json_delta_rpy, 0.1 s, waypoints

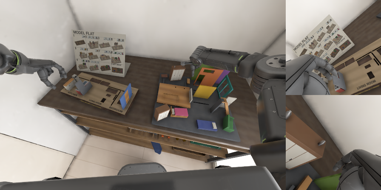R 674 -375 115, -8 -25 -97, 95 -30 0, 40, tips 13 3 105, 13 75 106, 5 37 62, -9 34 56, -18 33 50. L 442 310 293, 0 0 -100, -99 17 0, 48, tips 12 -9 104, 20 -69 106, 5 -70 105, -8 -34 56, -18 -32 50. Base. Camera 129 -4 584, 61 -3 -79, -6 -100 0

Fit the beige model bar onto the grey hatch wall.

{"right": {"position": {"x": -1.0, "y": -1.1, "z": -55.4}, "rotation": {"roll": 0.1, "pitch": -0.4, "yaw": 0.2}, "thumb": {"thumb_x": 0.0, "thumb_y": 0.1, "thumb_z": 0.0}, "index": {"index_x": -0.2, "index_y": -0.3, "index_z": -0.2}, "middle": {"middle_x": 0.0, "middle_y": 0.8, "middle_z": 0.0}, "ring": {"ring_x": -0.1, "ring_y": -0.6, "ring_z": -0.1}, "little": {"little_x": 0.0, "little_y": 0.0, "little_z": 0.1}}, "left": {"position": {"x": 0.3, "y": -0.5, "z": 0.0}, "rotation": {"roll": -0.1, "pitch": -0.3, "yaw": -0.1}, "thumb": {"thumb_x": 0.0, "thumb_y": 0.2, "thumb_z": 0.0}, "index": {"index_x": -0.7, "index_y": 0.3, "index_z": 0.0}, "middle": {"middle_x": 0.2, "middle_y": 1.2, "middle_z": 0.0}, "ring": {"ring_x": 0.0, "ring_y": 0.0, "ring_z": 0.1}, "little": {"little_x": 0.3, "little_y": -0.1, "little_z": -0.7}}}
